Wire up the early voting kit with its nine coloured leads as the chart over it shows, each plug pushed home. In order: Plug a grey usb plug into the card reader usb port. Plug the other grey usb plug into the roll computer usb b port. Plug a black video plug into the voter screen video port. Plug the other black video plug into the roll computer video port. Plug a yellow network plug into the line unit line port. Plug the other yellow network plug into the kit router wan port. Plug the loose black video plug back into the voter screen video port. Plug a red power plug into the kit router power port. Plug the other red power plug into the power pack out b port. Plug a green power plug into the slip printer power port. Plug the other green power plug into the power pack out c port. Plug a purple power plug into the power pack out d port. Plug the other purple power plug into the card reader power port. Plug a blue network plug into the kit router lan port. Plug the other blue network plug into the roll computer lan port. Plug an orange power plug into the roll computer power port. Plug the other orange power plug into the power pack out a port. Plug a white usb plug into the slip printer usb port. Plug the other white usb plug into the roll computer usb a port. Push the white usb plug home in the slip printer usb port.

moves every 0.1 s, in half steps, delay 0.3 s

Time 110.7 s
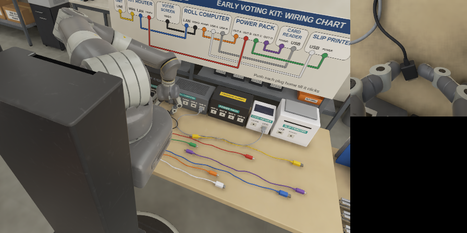C542 R501692469502600503401502489024t500476676i530595677m500523677r470594676e423575428

hold
Rt500501500
R500502500500498500500
R500502500497488501500m500503501
R501500498494478498500
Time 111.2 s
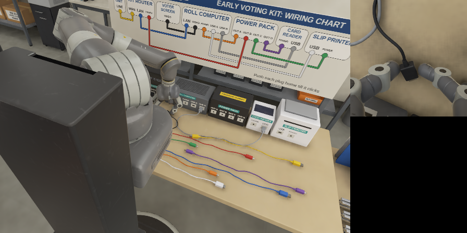C542 R501692469502600503401502490026t500475675i530595677m500524677r470594676e423575428

R501500498491468499500
R501500498491462499500
R503500499491462496500
R499500497491462496500e491526492
R497500501492466497500m500500501
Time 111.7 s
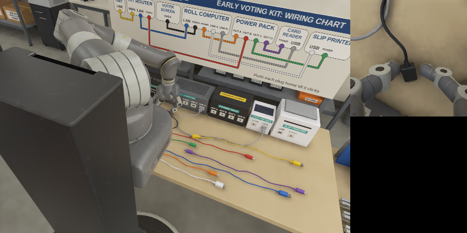C542 R501692469502600499404502474027t500476675i530595677m500526678r470594676e424577428

R500500500493474495500
R500500500497486498500m500499500
hold
hold
hold
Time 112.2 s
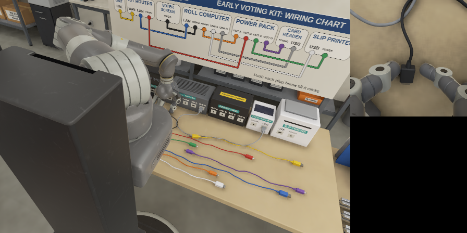C542 R501692469507599492418501442027t500476675i530595677m500526679r470594676e421582426

R499502502500494500500m500499499
R498502503500488500500t500503501i500530480m500495500r500531481
Rt500504501
hold
Rt500505500m500495500
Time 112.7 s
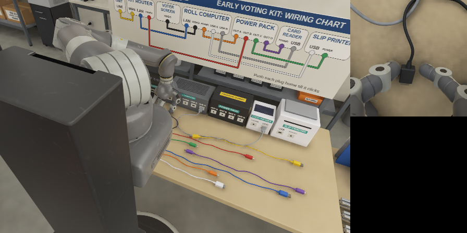C542 R501692469507599493421501439026t500476675i530595676m500525678r470595676e421582426

Rt500503500m500494500
Rt500504498i500499500m500495498
Rt500507497i500496504m500489496r500495505
Rt500512495i500493506m500483493r500493506
Ri500492506m500483493r500493506
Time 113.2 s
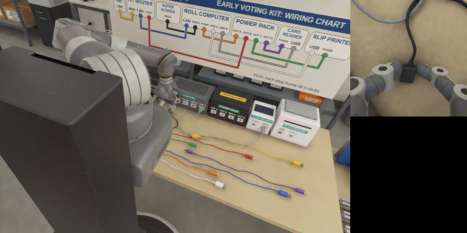C542 R501692469507599493422501438019t500479677i530624657m500521679r470624657e421582426

Rt500512496i500492506m500482493r500491507
Ri500492506r500493505
Ri500492505
R500500500500498500500i500492505r500498501
Ri500492505
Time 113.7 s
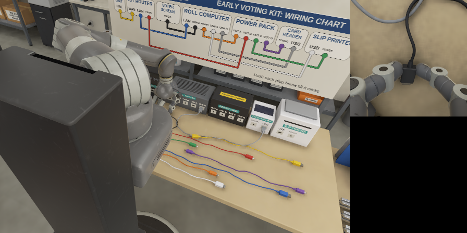C542 R501692469507599493422501438016t500480676i530615664m500519678r470613666e421582426

R500500500500500500500i500492505
Ri500492505
R500496500i500493504r500505497
R500490500
R500482500500502500500
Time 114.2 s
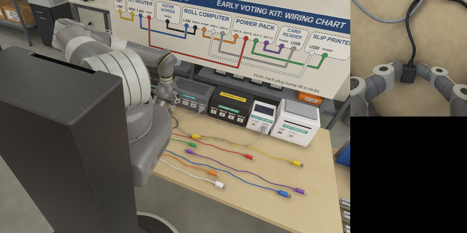C542 R501692469507599493422501437016t500480676i530604672m500519678r470603673e421582425

R502474497502506501500
R503470492504520505500
R504470488509536508500e510464510
R506474485513548509500
R507476483516554509500
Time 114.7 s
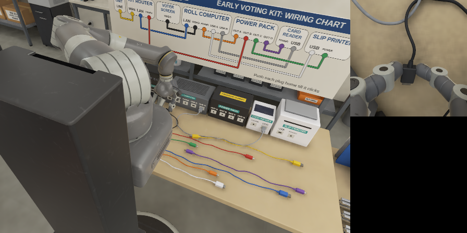C542 R501688469507600494421502439016t500480676i530598675m500519678r470608671e420579426

R505476482517554507500
R504476481515554506500e495458497
R503476482517554504500e493462493
R503480485518552503500e488464489
R506488492514546500500
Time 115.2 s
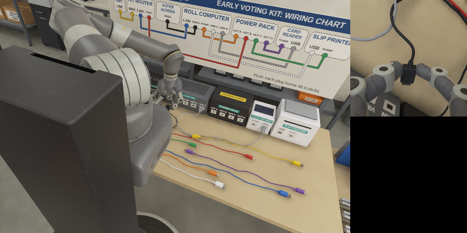C542 R502681465499600506402500480016t500480676i530598675m500519678r470608670e422567427

R511500505510536500500
R516524526506520499500
R520540541503508499500
R521536546e528540519
R519526542e521530515
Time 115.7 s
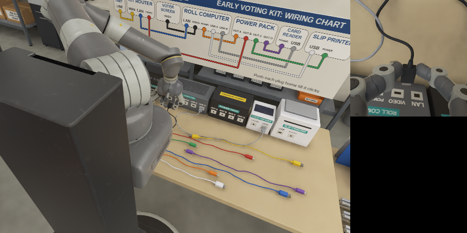C542 R504677463503598520403497525016t500480676i530598675m500519678r470608670e421559426

R514514532e521518512
R510506521
R505502511
hold
hold
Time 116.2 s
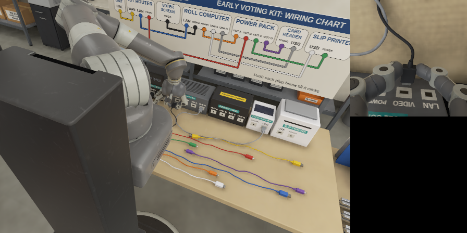C542 R509685474504598521404497529016t500480676i530598675m500519678r470608670e428566430

hold
hold
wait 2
R501500503
R501500506
R504500508
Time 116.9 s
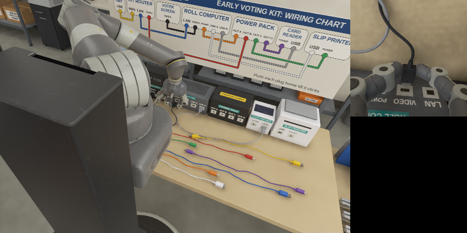C542 R510685476504598521404497529016t500480676i530598675m500519678r470608670e428567431

R506500512
R506500512
R505500511
R503500509
R503500509
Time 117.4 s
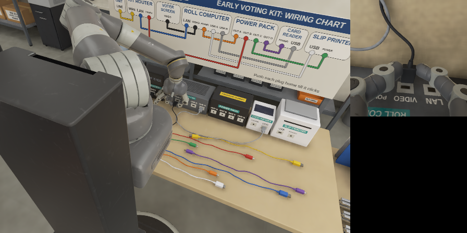C542 R511686478504598521404497529016t500480676i530598675m500519678r470608670e430567431

R504500508
R504498505501500498500
R502498504
hold
hold
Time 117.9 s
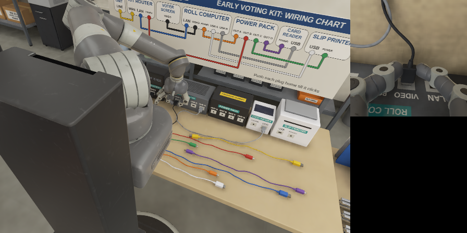C542 R512686480504598521404497529016t500481676i530598675m500519678r470608670e431568432

R502500504t500517493m500474488r500501499
R503500507500498500500t500522490m500467484
R505498511500496500500m500466483
R505498513i500499500r500502499
R506498516503496499500
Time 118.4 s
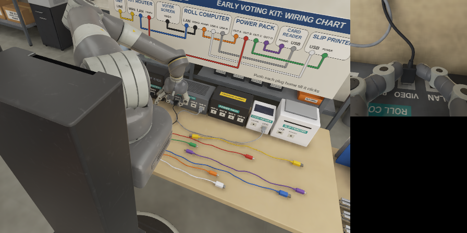C542 R512686480504598521404498528015t500481676i530598675m500519678r470607671e431568432

R506498519503496499500
R505498521i500498501
R503500517500498500500
hold
R503498514503500499500
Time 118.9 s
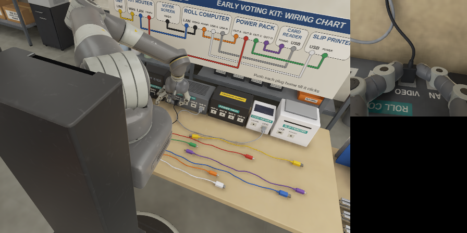C542 R513686482503598521403498525015t500482675i530597676m500519678r470608670e433568433

hold
hold
R502500508
R499500502t500516493m500474488
R500500500500500500500t500506498m500491497
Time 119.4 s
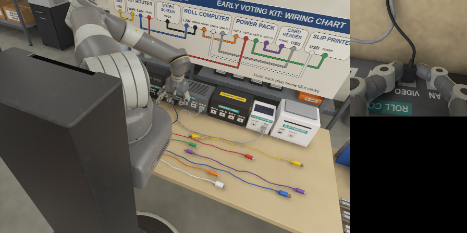C542 R513686482503598521403498525015t500482675i530595677m500519678r470608670e433568433

Rt500499500m500501500
Rt500498500m500502500
Rt500497500m500502500
Rt500496500m500503500
hold
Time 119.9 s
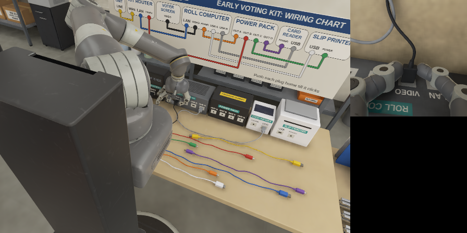C542 R513686482503598521403498525019t500480675i530595677m500522678r470608670e433568433

Rt500496500i500504498m500501500r500502499
Ri500516491r500509494
Ri500523486r500512491
Rt500498500i500522486r500510492
Ri500515489r500508493
Ri500508493r500506495
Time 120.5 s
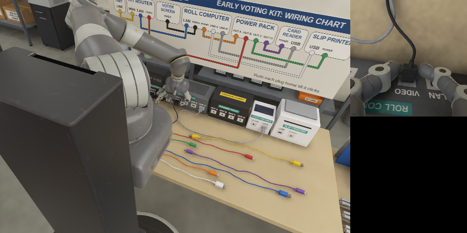C542 R513686482503598521403498525026t500475676i530603672m500524678r470612668e433568433

Ri500504496
Ri500505496m500501500r500503497
R500498500i500505496
R499492497i500505496e491504496
R497484493t500502500m500497500r500501499e489494495
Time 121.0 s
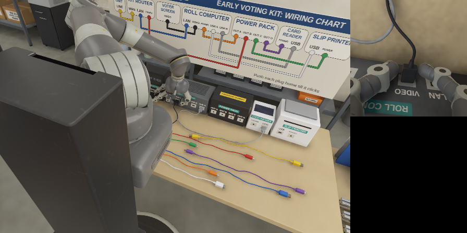C542 R513686482503598521403498525028t500473676i530619662m500524678r470624658e433568433

R493474485t500504499i500500499m500493498r500499501e486480493
R492466477500496500500t500502500i500501499m500497500r500501500
R497468466498484499500t500505499i500499501m500493498r500498502
R503474461497470501500t500499501i500501499m500501501r500501499
R514488459496456499500t500500501m500502501
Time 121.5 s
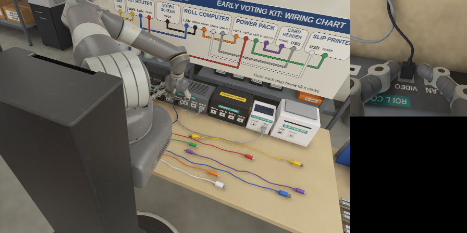C542 R512681479503598521403498524023t500475675i530623658m500521677r470624657e431566432

R521498459496444499500r500501499e519516511
R523502460494440498500e519526511
R525500461494440498500m500501500e518526510
R524500458494438498500
R524500458497438498500
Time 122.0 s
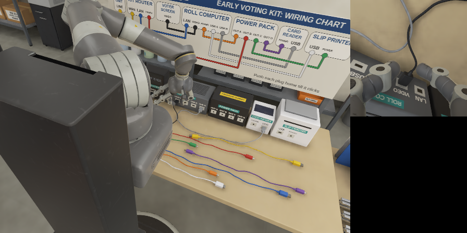C542 R515677467496598517402500479022t500476676i530624657m500522678r470625657e432565432

R521502459498440496500
R523502460496440495500e506538502
R522502462496438495500e503544499
R523502460498438496500
R521502459499440494500
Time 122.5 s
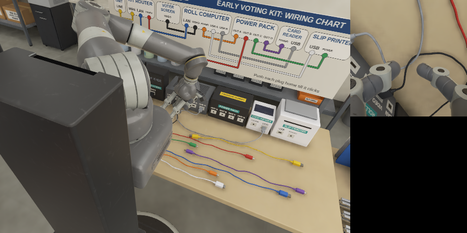C542 R521677457492599510427501432023t500476676i530625657m500522678r470625657e436571434

R521500459499440494500
R521500459501440496500e499544494
R522504457501442496500
R527512451501454496500
R531518444499468497500
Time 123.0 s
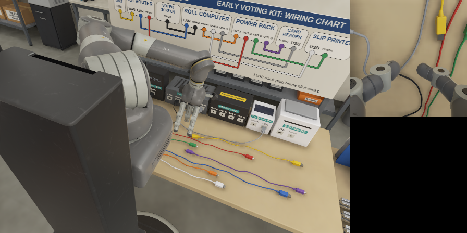C542 R527677445493600504479502402023t500476676i530625657m500522678r470625657e437582434

R528520449501484498500
R521518463
R509510480
hold
hold
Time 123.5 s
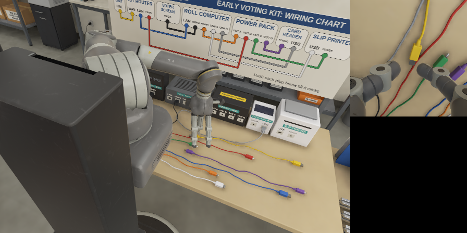C542 R534681432495600502512503401023t500476676i530625657m500522678r470625657e440593433

hold
R484508501497498501500
R470518501497496501500e473514486
R469530503e473520483
R474538502500498500500
R487534501
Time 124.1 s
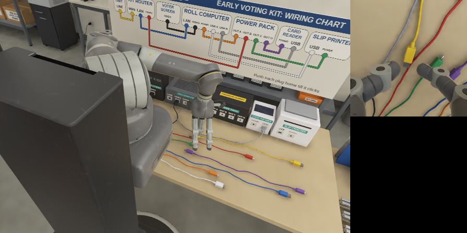C542 R534683430495600502512502401023t500476676i530625657m500522678r470625657e441594433

R500526500e506502502
R508518498e518492510
R517510497e524492511
R524504497
R531504497
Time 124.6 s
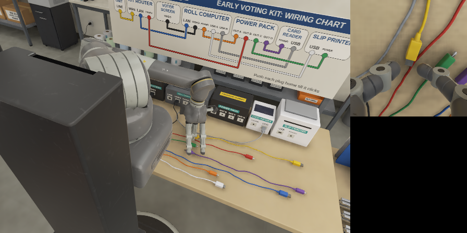C542 R528691431495600501514502401023t500476676i530625657m500522678r470625657e437598430

R531504497t500499500
R529504496
R521506498
R513506499m500502501
hold
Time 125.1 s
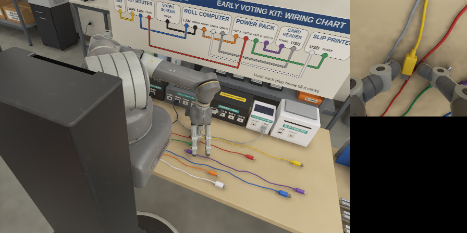C542 R536692430494600501514502401022t500476676i530625657m500521678r470625657e445597434

R503506499
Rm500503501
hold
Rt500503500m500498501
Rt500504500m500497501
hold
Rt500505500m500496500
Rm500496500
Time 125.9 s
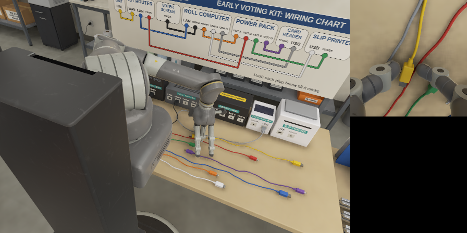C542 R538692430495600501514502401021t500476676i530625657m500521677r470625657e446597434

R500506500t500499500m500496500
Rt500503499i500499501m500496499r500499501
Rt500507497i500496504m500489496r500494505
Rt500512496i500493506m500483493r500493506
Rt500512496i500493506r500492506
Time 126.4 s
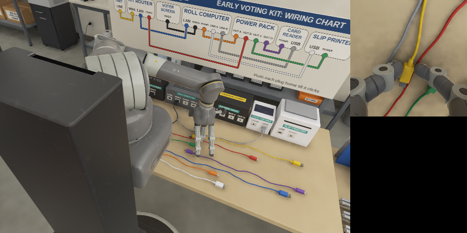C542 R538692430495600501513502401015t500480676i530625657m500518678r470625657e447597434

Ri500492506r500492506
Ri500492506r500492506
Ri500492506r500492505
Ri500492505r500492505
Ri500492505r500492505
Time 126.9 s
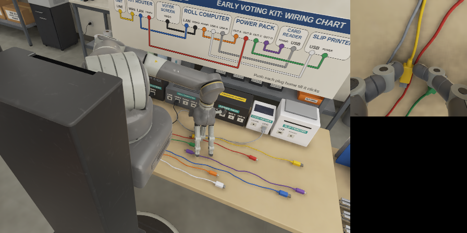C542 R538692430495600502514502401011t500481675i530617663m500515677r470616664e447597434

Ri500492505r500492505
Ri500492505r500492505
Ri500492504r500492504
hold
hold
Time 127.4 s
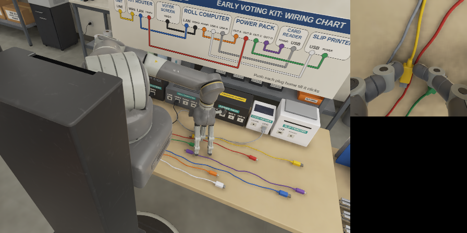C542 R538692430495600502514502401011t500481675i530605671m500515677r470604672e447597434

Ri500497501r500496502
hold
hold
R501500498
R500494500
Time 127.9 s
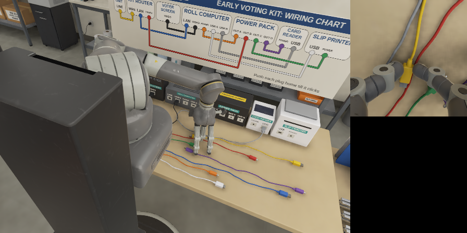C542 R538692430495600501514502401011t500481675i530597675m500515677r470597675e447597434

R499484502
R496472502
R485458507
R473448515
R457446524499504502500e456462494
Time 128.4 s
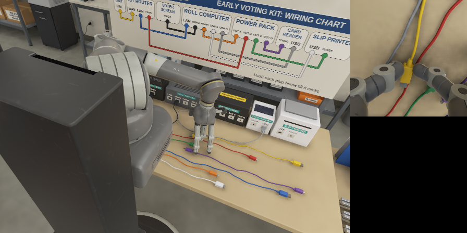C542 R538691430495600501513502401011t500481675i530595676m500516677r470595676e446596434

R444450532499508502500
R430468542499520502500
R417486550500532500500
R410496552500538500500e428462467
R407498550499540502500e430464464
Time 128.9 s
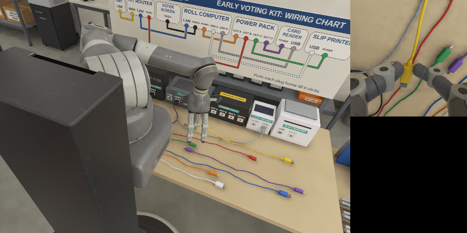C542 R529677435494600501510502401011t500481675i530595676m500516677r470595677e436586433

R408500553499542502500e437458464
R408500553502542501500e440458461
R408500553502540501500
R406500552502540501500e451468461
R408500553502542501500e457472460
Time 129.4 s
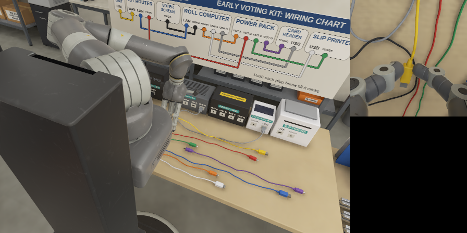C542 R504675449495600503474501403011t500481675i530595676m500516677r470595677e417574424

R408500553500542500500e463472462
R408498553500542500500e468476466
R406496554502542501500e469476467
R406500552502540501500e474482470
R408500553502540501500e478488472
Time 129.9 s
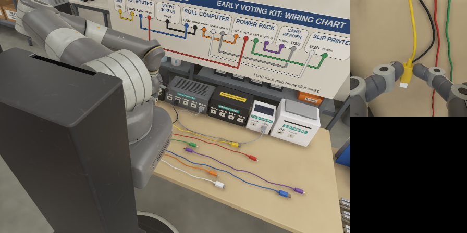C542 R477676464496600506438502422011t500481675i530595676m500516677r470595677e404565413

R406498554502542501500e482494478
R408500553500542500500e485500483
R408500553500542500500e491500489
R408500553502542501500e491508489
R408498553502542501500
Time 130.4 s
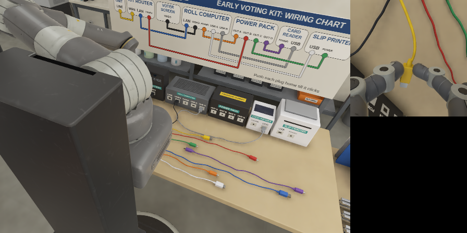C542 R451675479498600508412502453011t500481675i530595676m500516677r470595677e397561405

R408498553503542499500
R406498554503542499500
R408502553502542501500
R423508551502536501500
R442514552502530501500
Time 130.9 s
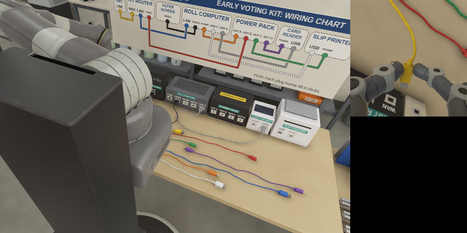C542 R422675495503600509400503496011t500481675i530595676m500516677r470595677e396565404

R475528551502518501500
R505538549502506501500
R519536547501502503500
R519524542
R516514530
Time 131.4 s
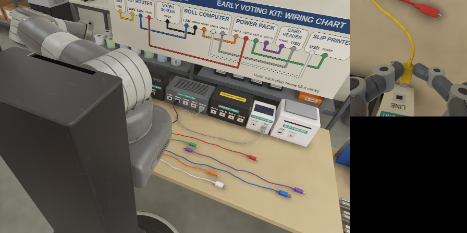C542 R407679508506600508403504522011t500481675i530595676m500516677r470595677e402573411

R511506520
R506502509
hold
hold
hold
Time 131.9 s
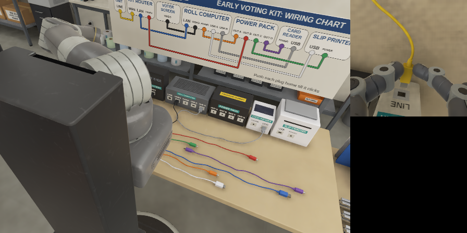C542 R411685518505600507403503523011t500481675i530595676m500516677r470595677e414581421

hold
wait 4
R501498503501502498500
R503498507
R503500509500502500500
R505500511502502501500
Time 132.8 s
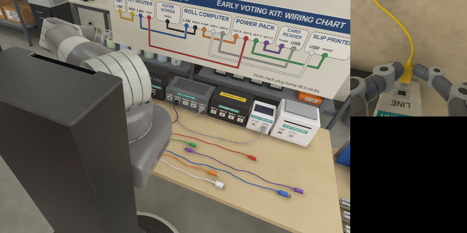C542 R411685518505600508403503523011t500481675i530595676m500516677r470595677e414581421

R503500509502502501500
R503498509
R503498509
R506500509
R504500505
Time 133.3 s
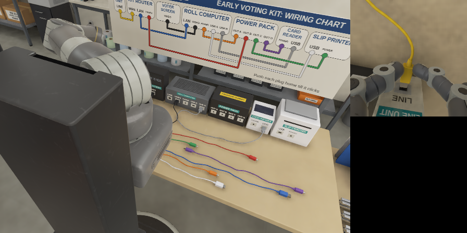C542 R411685521505599509403503525011t500481675i530595676m500516677r470595677e416582422

R504500505
hold
hold
hold
R502498504t500513495m500481492r500501499
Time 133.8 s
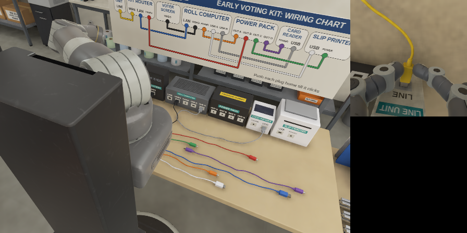C542 R412685522505599509403503525011t500481675i530595676m500516677r470595677e419583424

R503500507t500520491i500501500m500471485r500502499
R505500511t500521491m500469484r500501499
R506500512i500499500m500469484
R507500515r500499500
R506500516
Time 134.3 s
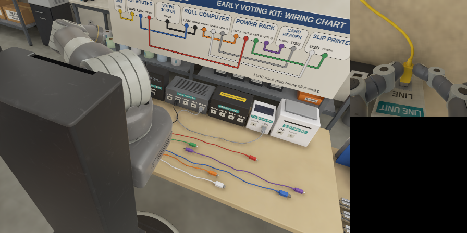C542 R412685523505599509403503525011t500481675i530595676m500515677r470595676e419583424

R507500517
R509502518
R509502518
R507502515
hold
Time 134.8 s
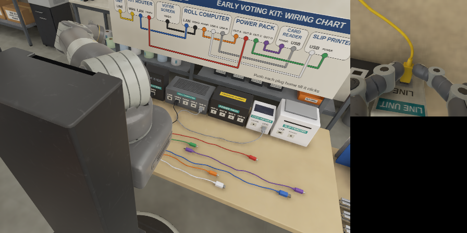C542 R413684524505600508403503525010t500482675i530594676m500515677r470595676e423584426

hold
R507502515503500499500
R505502511
R502500504
R502498501500500500500t500511496m500484493
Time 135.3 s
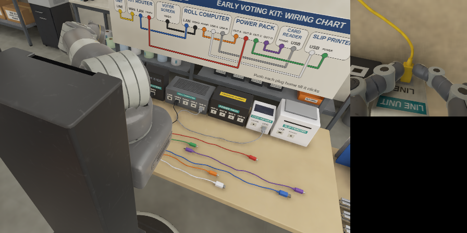C542 R413684525505600508403503525010t500482675i530594676m500515677r470595676e425585427

Rt500499500m500499500
Rt500498500m500501500
R502500504t500497500m500502500
R499502502t500497500m500502500
R498500499i500502499m500502500r500502499
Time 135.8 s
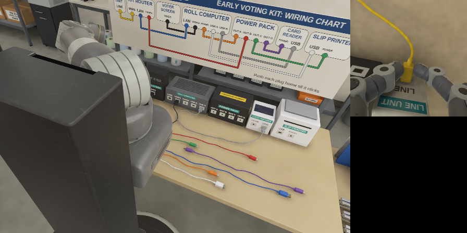C542 R413684525505600508403503525012t500481675i530594676m500516677r470595676e423584427

hold
Ri500510495m500502500r500510495
Rt500499500i500519490m500502500r500519490
R503500499i500518490m500502500r500520488
Rt500499500i500515490r500518488
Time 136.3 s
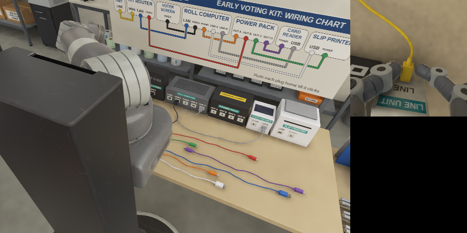C542 R413684525505599508403503525018t500478675i530596675m500519677r470596675e423584427

Rt500499500i500512491r500512491
Ri500510492r500508494
R500496500r500504497
R498488496i500503497m500501500
R496476488r500501499
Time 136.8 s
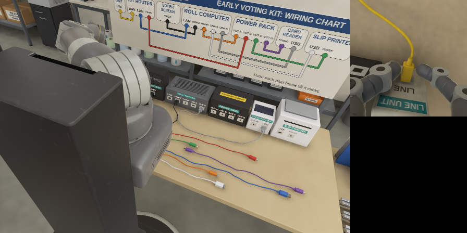C542 R413684525505599508403503525021t500477675i530620661m500521678r470622659e423584427

R492464480500502500500i500501499
R501464464500510500500
R521472449498520499500e438460452
R544484433498532499500
R562494424497542501500
